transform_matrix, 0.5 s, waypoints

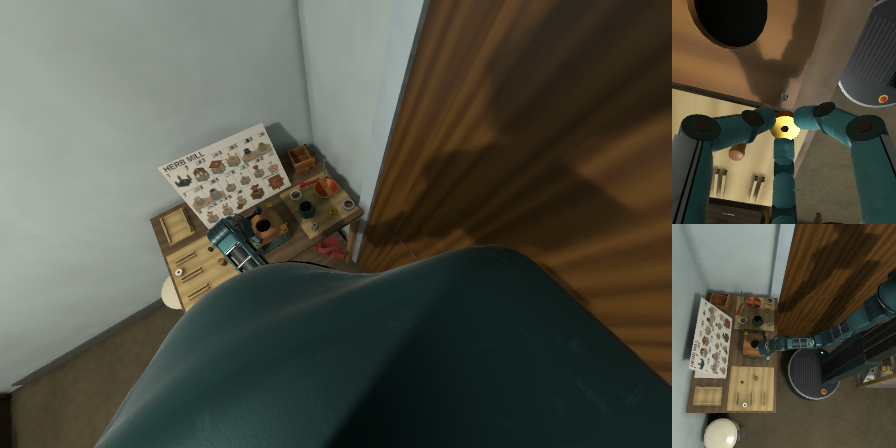R 514 62 934, 0 0 -100, -97 23 0, 18, tips 0 -17 151, 15 9 151, -15 9 151. Base. Camera 82 -35 1702, 38 -25 -89, -55 -84 0
matrix: -0.230 -0.973 0.002 0.514 -0.973 0.230 0.002 0.062 -0.002 -0.002 -1.000 0.934; gripper: 0.018; thumb: 0.000 -0.017 0.151; index: 0.015 0.009 0.151; middle: -0.015 0.009 0.151
base: 0.000 0.000 0.000

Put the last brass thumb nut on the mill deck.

matrix: -0.239 -0.971 0.006 0.518 -0.971 0.239 -0.001 0.050 -0.001 -0.006 -1.000 0.926; gripper: 0.003; thumb: 0.000 0.003 0.140; index: -0.010 -0.005 0.135; middle: 0.011 -0.007 0.133
